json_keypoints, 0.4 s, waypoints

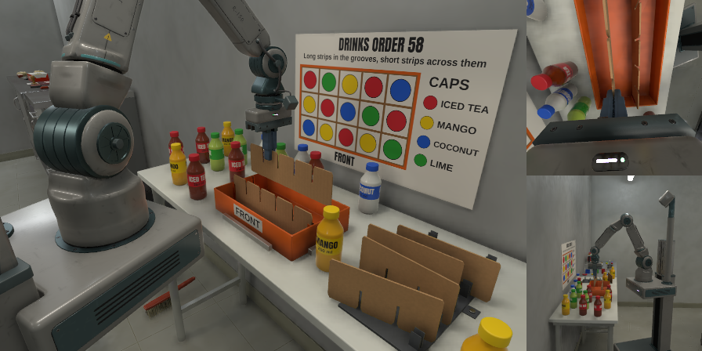R 460 -102 149, 0 -1 -100, -94 34 0, 1. Base. Camera -226 -519 434, 77 50 -39, 53 -85 -2
{"arm": {"points": [460.1, -101.3, 269.4, 469.8, -105.6, 149.4, 449.8, -98.5, 149.4]}, "base": [0.0, 0.0, 0.000]}

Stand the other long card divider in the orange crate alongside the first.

{"arm": {"points": [460.4, -102.8, 253.0, 469.5, -105.3, 133.0, 450.4, -98.7, 133.1]}}
